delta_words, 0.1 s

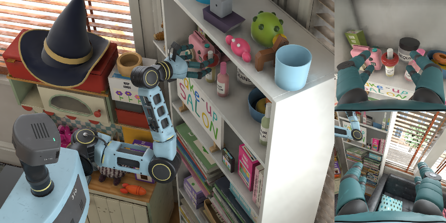R -279 1291 479, 78 11 62, 62 -26 -74, 112, tips 19 -66 131, 19 66 131, -19 66 131, -19 -66 131. L 32 1110 1296, 75 24 61, 63 0 -78, 82, tips 19 49 131, 19 -49 131, -19 -46 131, -19 46 131. Camera 2695, -5 72 69, 100 6 0

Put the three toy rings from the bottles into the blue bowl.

R right 0 tipaway 0 L right 3 down 1 away 3 tipaway 0 close 2t500498500i500502500m500501500r500499500
